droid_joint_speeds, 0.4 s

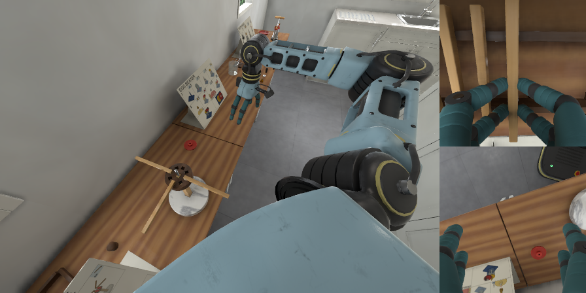R joints 116 76 -116 103 -84 88 100, 443 -389 339, -1 0 -100, -26 97 0, 112, tips 18 -66 131, 19 67 131, -19 66 131, -19 -66 131. L joints 55 89 -107 81 -80 38 -73, 277 577 57, 0 0 -100, 49 -87 0, 7, tips 19 11 130, 19 -11 130, -19 -11 131, -19 12 130. Torso joints 821. Base. Camera 113 -40 741, 48 -33 -81, -56 -83 0

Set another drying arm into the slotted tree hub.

[0.00, -0.01, 0.00, -0.01, 0.00, 0.00, 0.00, 0.00, 0.000, 0.000, 0.000, 0.000, 0.000, 0.000, 0.000, 0.000, 0.000, 0.000, 0.000, 0.000, 0.18, 0.26, 0.39, 0.71, -0.50, 0.55, 0.41, 1.00, 0.000, 0.000, 0.000, 0.000, 0.000, 0.000, 0.000, 0.000, 0.000, 0.000, 0.000, 0.000, 0.000, 0.000, 0.000, 0.000]
